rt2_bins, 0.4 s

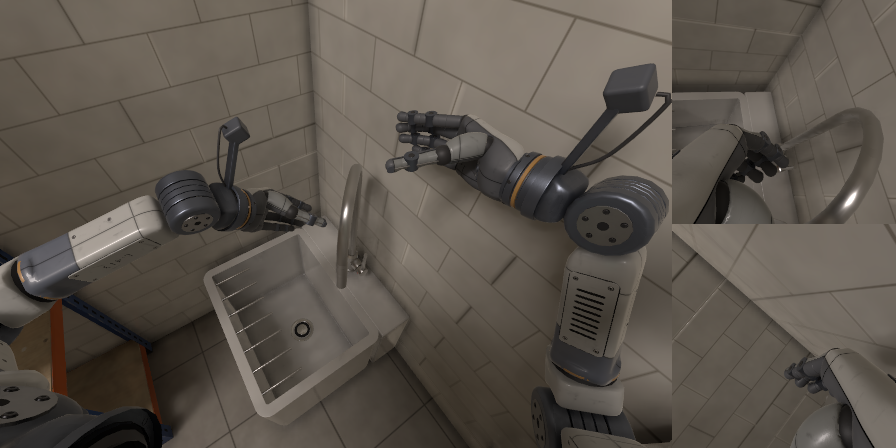R 441 -1 972, 4 99 -16, 99 -6 -11, 96, tips 15 -12 123, 21 106 124, 4 106 125, -13 107 122, -28 104 102. L 440 131 794, 25 -82 -52, -67 -53 51, 68, tips 15 -5 125, 21 -88 125, 4 -88 125, -13 -89 122, -27 -91 109. Camera 114 16 1193, 62 13 -78, 21 -98 0

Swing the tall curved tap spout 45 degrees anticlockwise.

0 128 128 128 128 128 128 0 128 128 128 128 128 128 128 128 128 128 128 128 128 128 128 129 159 130 121 123 91 74 128 128 128 128 128 128 128 128 128 128 128 128 128 128 128
